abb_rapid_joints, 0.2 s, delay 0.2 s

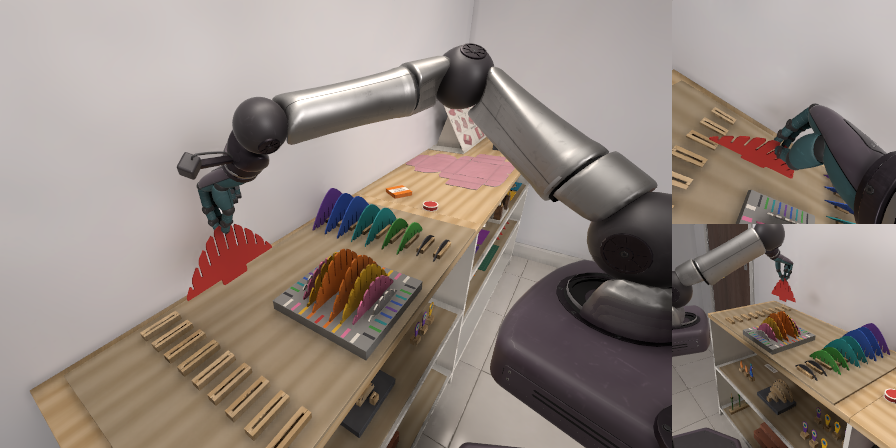R joints 7 61 81 86 -102 66 72, 584 349 236, 11 3 -99, 96 24 11, 0, tips 15 40 124, 23 52 125, 7 53 125, -10 43 56, -22 42 51. Torso joints 663. Base. Camera 14 503 524, 71 -52 -48, -61 -79 -5
MoveAbsJ [7.1,61.5,81.2,86.0,-101.8,65.8,72.2], vmax, fine, tool0;
g_MoveTo 0.0;
Set_thumb [15.4,39.6,123.6];
Set_index [23.4,52.2,125.4];
Set_middle [6.6,52.9,124.9];
Set_ring [-10.0,43.0,55.7];
Set_little [-21.8,41.6,50.8];
Set_torso [663.4];
Set_base [0.0,0.0,0.0];

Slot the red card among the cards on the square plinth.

MoveAbsJ [28.1,55.2,91.4,104.8,-97.6,64.2,73.6], vmax, fine, tool0;
Set_thumb [17.2,54.2,118.2];
Set_index [21.8,45.0,122.3];
Set_middle [6.0,46.5,121.3];
Set_ring [-10.2,43.3,55.6];
Set_little [-21.4,41.6,50.8];
